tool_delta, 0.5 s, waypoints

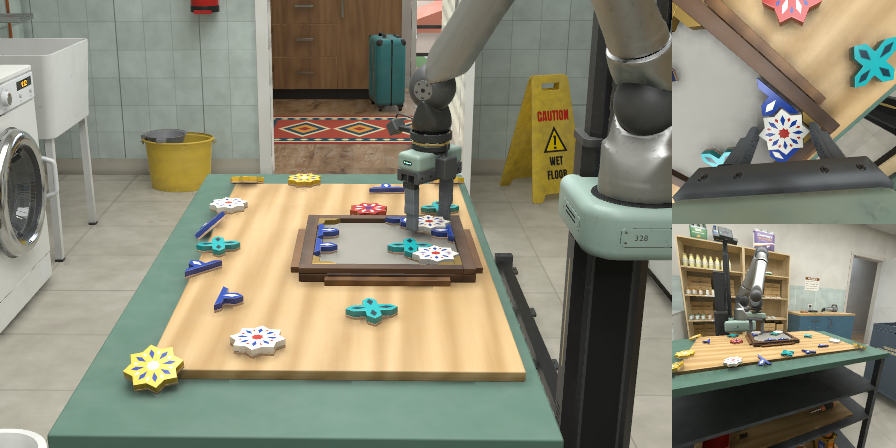R 154 480 1503, 0 100 0, 72 0 69, 72. Camera 529, 0 31 95, 100 1 0

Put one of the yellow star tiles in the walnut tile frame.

R502502482500500499515
